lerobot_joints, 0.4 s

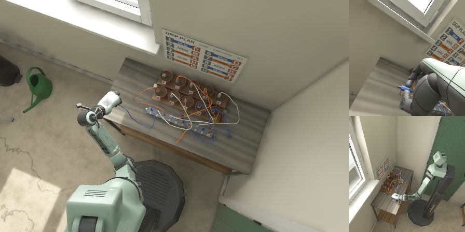R joints -56 14 119 -45 -105 50, 477 330 167, 19 2 -98, 94 -29 18, 0, tips 23 41 128, 25 66 130, 8 54 76, -13 52 67. Torso joints 593. Base. Camera 212 -150 1519, 23 10 -97, 38 -93 0
{"j1.pos": -55.9, "j2.pos": 14.4, "j3.pos": 118.8, "j4.pos": -45.1, "j5.pos": -105.2, "j6.pos": 50.3, "grip.pos": 0, "thumb_x.pos": 22.6, "thumb_y.pos": 40.6, "thumb_z.pos": 127.9, "index_x.pos": 24.7, "index_y.pos": 66.4, "index_z.pos": 130.2, "middle_x.pos": 8.4, "middle_y.pos": 53.8, "middle_z.pos": 76.3, "ring_x.pos": -13.4, "ring_y.pos": 52.1, "ring_z.pos": 67.2, "t1.pos": 592.5, "forward.pos": 0.0, "left.pos": 0.0, "turn_left.pos": 0.0}

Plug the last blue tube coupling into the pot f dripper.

{"j1.pos": -52.7, "j2.pos": 19.8, "j3.pos": 122.5, "j4.pos": -54.0, "j5.pos": -109.9, "j6.pos": 28.3, "grip.pos": 0, "thumb_x.pos": 24.6, "thumb_y.pos": 52.1, "thumb_z.pos": 122.9, "index_x.pos": 27.1, "index_y.pos": 56.0, "index_z.pos": 124.8, "middle_x.pos": 8.4, "middle_y.pos": 53.8, "middle_z.pos": 75.8, "ring_x.pos": -13.4, "ring_y.pos": 51.3, "ring_z.pos": 67.9, "t1.pos": 592.5, "forward.pos": 0.0, "left.pos": 0.0, "turn_left.pos": 0.0}
